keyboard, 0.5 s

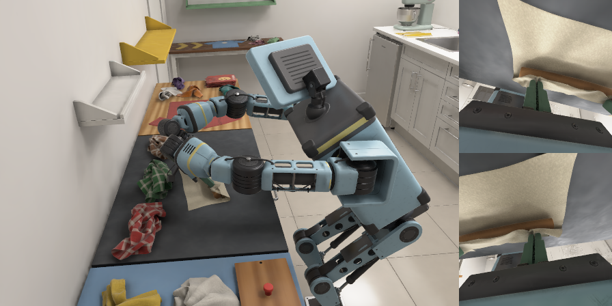R -138 740 1349, 58 80 14, -25 0 97, 2. L -102 744 1183, 57 81 15, -26 0 97, 2. Base. Camera 1600, -2 46 89, 100 4 0

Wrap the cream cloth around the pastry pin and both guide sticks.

R> a1 f3 x2 L> a1 f3 x2
